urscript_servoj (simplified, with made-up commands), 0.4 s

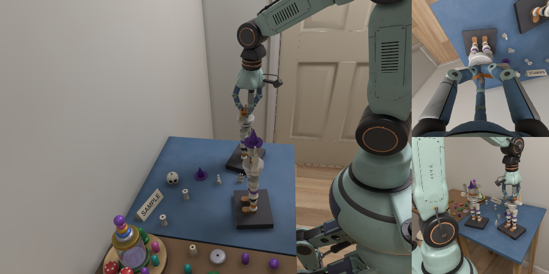R joints 21 -5 118 6 55 -65, 338 -117 1034, 5 1 -100, 75 66 5, 10, tips 0 -6 147, 8 5 146, -20 12 147. Torso joints 225. Base. Camera 241 736 1549, 23 -78 -59, -97 -23 -8
servoj([0.3583, -0.0829, 2.0596, 0.1045, 0.9589, -1.1370])
rq_move(238)
set_thumb([0.000, -0.006, 0.147])
set_index([0.008, 0.005, 0.146])
set_middle([-0.020, 0.012, 0.147])
set_torso([0.225])
set_base([0.000, 0.000, 0.0000])

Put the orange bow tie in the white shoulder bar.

servoj([0.3576, -0.0815, 2.0604, 0.1034, 0.9572, -1.1362])
rq_move(155)
set_thumb([0.000, -0.032, 0.147])
set_index([0.035, 0.020, 0.146])
set_middle([-0.038, 0.022, 0.147])
